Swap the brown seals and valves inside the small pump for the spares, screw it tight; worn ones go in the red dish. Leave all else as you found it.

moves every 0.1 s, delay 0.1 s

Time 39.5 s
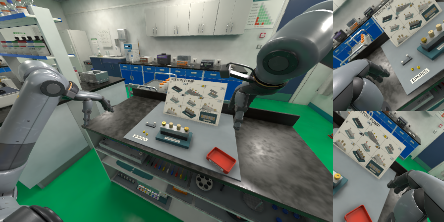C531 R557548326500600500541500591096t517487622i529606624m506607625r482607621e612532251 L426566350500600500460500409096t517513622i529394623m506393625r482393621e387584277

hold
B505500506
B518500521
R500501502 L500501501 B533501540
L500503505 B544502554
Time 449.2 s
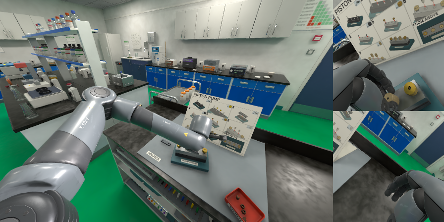C531 R638588286499600500560500580056t517511624i527583625m506583624r484583621e607519182 L541614347496600492467491406013t517469623i525440624m506439624r487458557e446540330

L500498498500553499500
L501498499500549499500e485491495
L501498499500545499500e495486496
L501497500500542499500
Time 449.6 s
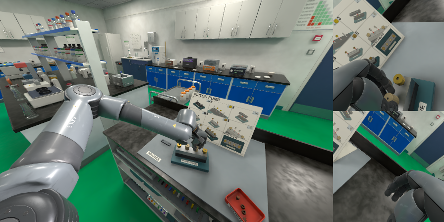C531 R638588286499600500560500580056t517511624i527583625m506583624r484583621e607519182 L541615346491599496411490455013t517469623i525440624m506439624r487458557e436538327

L501498500500539499500
L500498500500539499500e508505503
L500498500500540500500
L500498500500542500500
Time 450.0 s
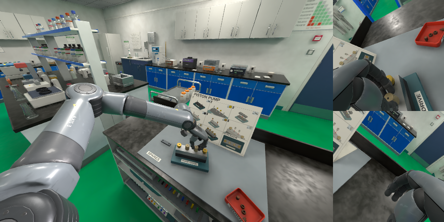C531 R638588286499600500560500580056t517511624i527583625m506583624r484583621e607519182 L540615346490600501401490514013t517469623i525440624m506439624r487458557e438536328

L499499500500546500500e521521507
L499499500500551500500
L499499500500554500500
L498500500500555500500e542513502
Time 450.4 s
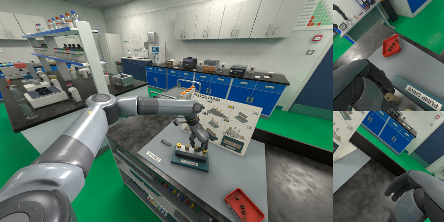C531 R638588286499600500560500580056t517511624i527583625m506583624r484583621e607519182 L540615347494600507435491576013t518469623i525440624m506439624r487458557e447546331

L498500500500554501500
L498500500500554501500
L498500500500554501500t500483494r500499499e540504494
L498500500501554501500t500486496i500506499m500508497
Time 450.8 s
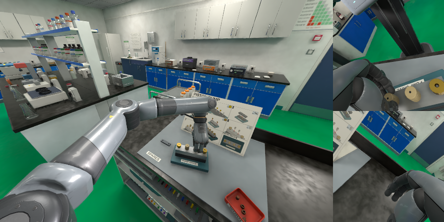C531 R638588286499600500560500580056t517511624i527583625m506583624r484583621e607519182 L539615347502600508511491599013t517469623i525440624m506439624r487458557e464551330

L499500500501547501500t500494499i500502500m500503499r500500501
L499500499501536501500t501500500i500499500m500499500r500501501e516497496
L499500499501521501500t501500500i500498500
Lt500501500i500498500m500498500
